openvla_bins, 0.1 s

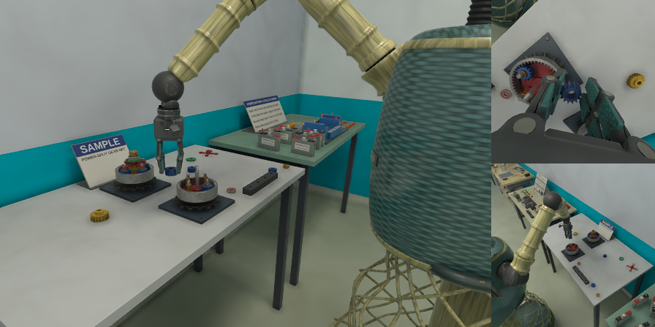R -226 6 937, -5 94 33, -99 -1 -13, 36. Base. Camera 483, 3 -94 -33

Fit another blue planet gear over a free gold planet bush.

138 131 128 127 129 129 60 128 128 128
